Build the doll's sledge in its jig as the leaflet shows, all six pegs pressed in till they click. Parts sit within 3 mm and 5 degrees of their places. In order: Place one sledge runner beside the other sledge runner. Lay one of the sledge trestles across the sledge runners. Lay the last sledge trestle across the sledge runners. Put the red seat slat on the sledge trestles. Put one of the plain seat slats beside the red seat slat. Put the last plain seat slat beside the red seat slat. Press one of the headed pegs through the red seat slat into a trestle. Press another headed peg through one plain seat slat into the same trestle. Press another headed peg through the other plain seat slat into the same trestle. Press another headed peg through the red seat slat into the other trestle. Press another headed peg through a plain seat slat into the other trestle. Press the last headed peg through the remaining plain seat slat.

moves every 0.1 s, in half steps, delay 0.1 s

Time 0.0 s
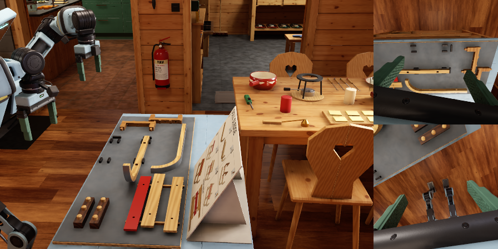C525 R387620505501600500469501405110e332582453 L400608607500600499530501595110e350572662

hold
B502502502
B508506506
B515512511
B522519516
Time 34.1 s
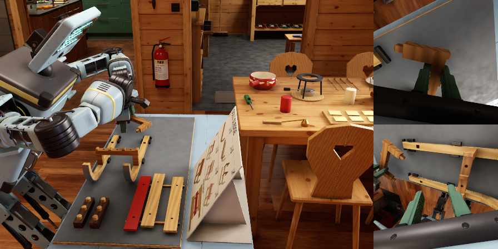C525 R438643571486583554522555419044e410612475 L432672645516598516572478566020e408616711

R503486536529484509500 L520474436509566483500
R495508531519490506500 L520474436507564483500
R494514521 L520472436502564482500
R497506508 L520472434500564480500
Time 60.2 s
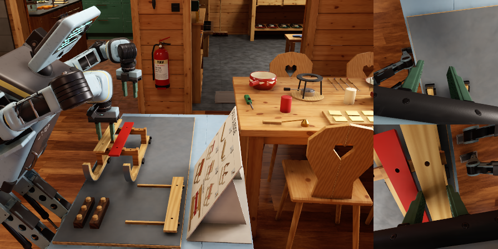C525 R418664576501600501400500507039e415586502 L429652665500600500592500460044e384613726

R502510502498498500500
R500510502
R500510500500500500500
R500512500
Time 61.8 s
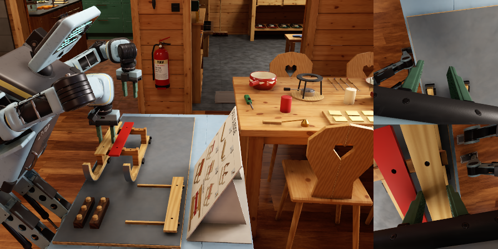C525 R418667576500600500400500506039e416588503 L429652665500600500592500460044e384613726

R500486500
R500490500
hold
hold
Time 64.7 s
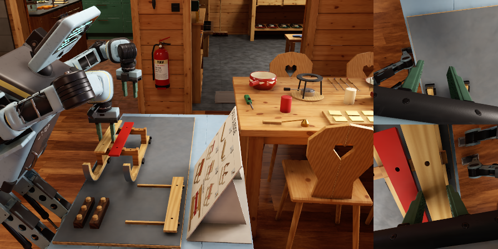C525 R418666576501600497400501506039e417587505 L429652665500600500592500460044e384613726

R500512500
R500512500
R500508500
hold
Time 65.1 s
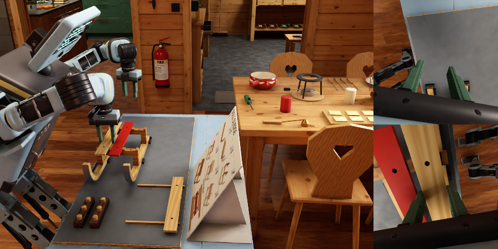C525 R418668576501600498400501506039e417589505 L429652665500600500592500460044e384613726

R500500500
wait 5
R500494500
R500486500
R500482500
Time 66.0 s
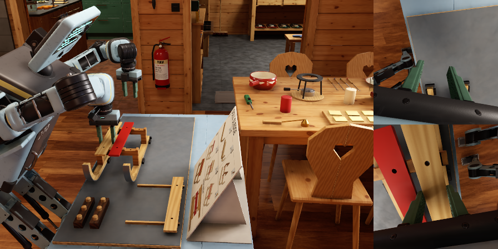C525 R418667576501600497400501506039e417588505 L429652665500600500592500460044e384613726

R500484500
hold
hold
hold
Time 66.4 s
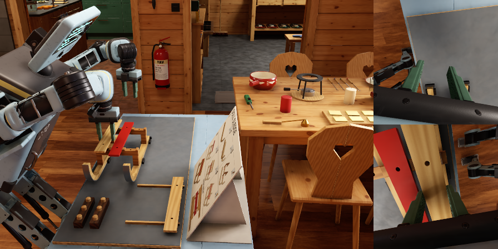C525 R418665576501600497400501506039e416587504 L429652665500600500592500460044e384613726

hold
R500502500498500500500
R502506500
R500510500498500498500
R500510500
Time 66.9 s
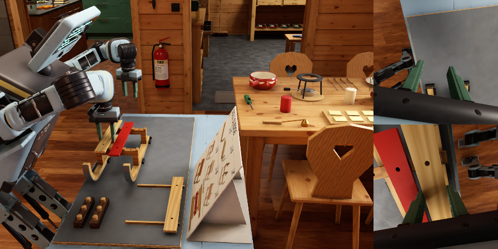C525 R418666576501600496400501506039e417587505 L429652665500600500592500460044e384613726

R500510500
R500512500
R500510500
hold
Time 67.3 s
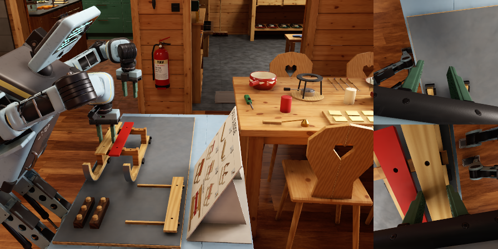C525 R418668576502600496400502506039e417588506 L429652665500600500592500460044e384613726

hold
R500496500
R500490500
R500484500
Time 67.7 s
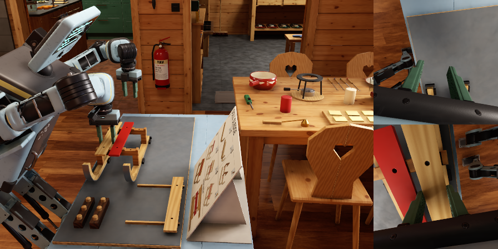C525 R418667576502600496400502506039e417588506 L429652665500600500592500460044e384613726

R500484500
R500490500
hold
hold
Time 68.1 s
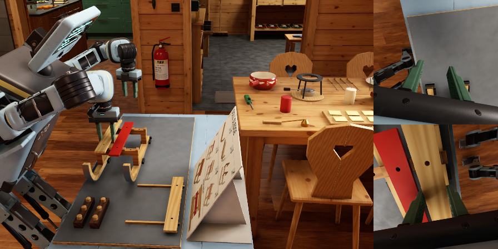C525 R418665576502600496400502506039e417587505 L429652665500600500592500460044e384613726

hold
R500504500
R500510500
R500512500
R500510500
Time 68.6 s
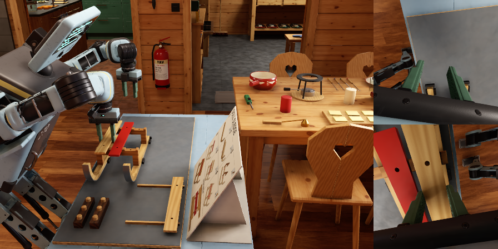C525 R418667576502600496400502506039e417588506 L429652665500600500592500460044e384613726

R500510500
R500508500
hold
hold
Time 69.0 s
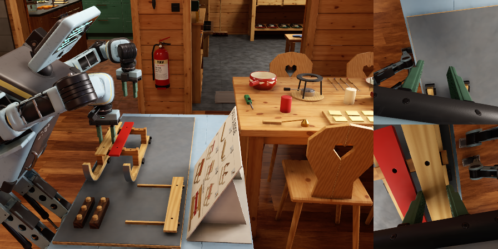C525 R418668576502600496400502506039e418589506 L429652665500600500592500460044e384613726

R502502500500500500510
R502502500500500500503
hold
R502488500
